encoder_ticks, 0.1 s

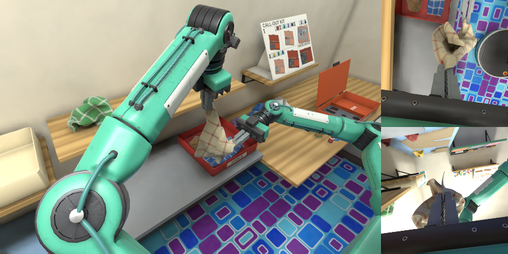R joints 87 62 -78 107 -20 54 -70, 535 -154 1115, -8 98 -20, -100 -8 -1, 3. L joints 126 10 -80 71 115 -103 -22, 554 -36 1305, 17 -15 -97, -99 -1 -17, 2. Torso joints 546. Base. Camera 183 281 1605, 64 -46 -61, -58 -81 -1
3036,2759,1162,3263,1817,2667,1250,3,3486,2167,1138,2854,3352,872,1801,2,546,0,0,2048

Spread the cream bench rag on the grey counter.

3036,2759,1162,3263,1817,2667,1249,5,3486,2168,1138,2855,3352,872,1801,3,546,0,0,2048
